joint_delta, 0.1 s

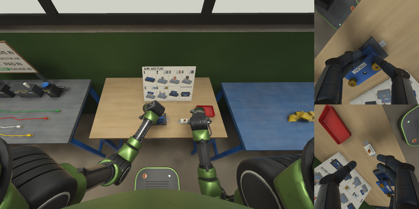R joints -4 -18 125 -26 -56 -140, 467 -238 177, 30 -1 -95, -84 47 -28, 47, tips 0 -33 146, 12 32 146, -12 32 146. L joints -31 6 93 -38 -86 -109, 498 54 104, 0 0 -100, 74 67 0, 28, tips 0 26 146, 12 -20 146, -12 -20 146. Torso joints 816. Base. Head 0 58. Camera 103 2 927, 53 0 -85, 0 -100 0

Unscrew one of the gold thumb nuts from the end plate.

R501502497501500499501t500500499i500500500m500500500 L471547441497493529492t500492497i500500500m500500500 B500500499
